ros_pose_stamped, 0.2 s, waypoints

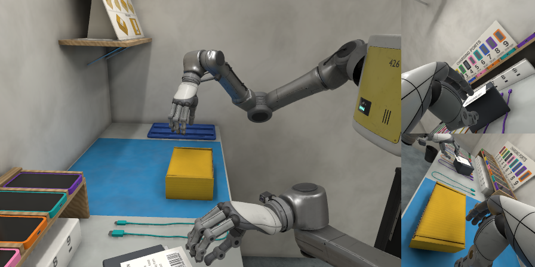R 640 -187 1002, 1 0 -100, 35 94 0, 80, tips 11 3 134, 25 99 135, 6 99 135, -12 99 131. L 581 325 932, 67 32 -67, -61 -28 -74, 32, tips 15 -26 134, 25 -74 135, 6 -75 135, -11 -76 132. Base. Camera 591 745 1316, 0 -94 -34, -100 -1 3
right_pose: {position: {x: 0.6398, y: -0.1868, z: 1.0024}, orientation: {x: 0.179, y: 0.984, z: -0.001, w: 0.005}}
right_gripper: {position: 0.0799}
right_thumb: {thumb_x: 0.0108, thumb_y: 0.0029, thumb_z: 0.1336}
right_index: {index_x: 0.0251, index_y: 0.0992, index_z: 0.1353}
right_middle: {middle_x: 0.0065, middle_y: 0.0989, middle_z: 0.1353}
right_ring: {ring_x: -0.0116, ring_y: 0.0994, ring_z: 0.1310}
left_pose: {position: {x: 0.5805, y: 0.3251, z: 0.9323}, orientation: {x: -0.771, y: 0.490, z: -0.217, w: 0.344}}
left_gripper: {position: 0.0322}
left_thumb: {thumb_x: 0.0146, thumb_y: -0.0263, thumb_z: 0.1340}
left_index: {index_x: 0.0252, index_y: -0.0744, index_z: 0.1355}
left_middle: {middle_x: 0.0063, middle_y: -0.0750, middle_z: 0.1350}
left_ring: {ring_x: -0.0115, ring_y: -0.0756, ring_z: 0.1318}
base: {forward: 0.0000, left: 0.0000, turn_left: 0.000}

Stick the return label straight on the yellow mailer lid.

right_pose: {position: {x: 0.6408, y: -0.1984, z: 1.0026}, orientation: {x: 0.179, y: 0.984, z: -0.001, w: 0.005}}
right_gripper: {position: 0.0638}
right_thumb: {thumb_x: 0.0124, thumb_y: 0.0123, thumb_z: 0.1336}
right_index: {index_x: 0.0251, index_y: 0.0899, index_z: 0.1353}
right_middle: {middle_x: 0.0065, middle_y: 0.0902, middle_z: 0.1353}
right_ring: {ring_x: -0.0116, ring_y: 0.0901, ring_z: 0.1310}
left_pose: {position: {x: 0.6011, y: 0.3369, z: 0.9297}, orientation: {x: -0.770, y: 0.492, z: -0.218, w: 0.344}}
left_gripper: {position: 0.0229}
left_thumb: {thumb_x: 0.0156, thumb_y: -0.0308, thumb_z: 0.1340}
left_index: {index_x: 0.0252, index_y: -0.0691, index_z: 0.1355}
left_middle: {middle_x: 0.0063, middle_y: -0.0716, middle_z: 0.1350}
left_ring: {ring_x: -0.0115, ring_y: -0.0692, ring_z: 0.1318}
base: {forward: 0.0000, left: 0.0001, turn_left: 0.000}
